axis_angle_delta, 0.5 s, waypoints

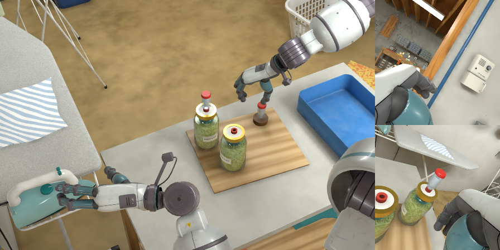R 609 -231 217, 2 -3 -100, 93 38 1, 53, tips 21 22 153, 29 94 155, 5 96 154. L 627 501 475, 95 0 -31, -10 -95 -31, 119, tips 21 14 152, 30 -130 154, 6 -130 154. Base. Camera -82 897 1481, 46 -51 -73, -77 -64 -4

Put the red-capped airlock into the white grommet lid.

right position: 0.8 -5.3 -1.9; rotation: -0.06 -0.06 1.00 36.4; gripper: 5.6; thumb: 0.0 -0.2 0.0; index: 0.0 0.2 0.0; middle: 0.0 0.1 0.0
left position: 0.1 0.1 -0.1; rotation: -0.19 0.67 0.72 0.2; thumb: 0.0 0.0 0.0; middle: 0.0 0.0 0.0
base: 0.0 0.0 0.0
